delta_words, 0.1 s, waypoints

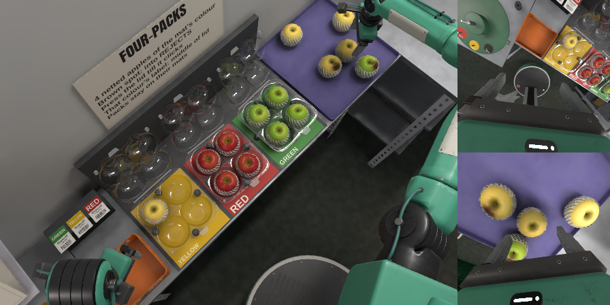R 412 1091 767, -4 100 8, 2 -8 100, 90. L -212 787 0, 0 100 0, 40 0 92, 110. Base. Camera 1193, 0 95 32, 100 0 0

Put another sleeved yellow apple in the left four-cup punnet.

R left 6 down 14 away 1 tipaway 0 close 4 L right 0 tipaway 0 B500500500
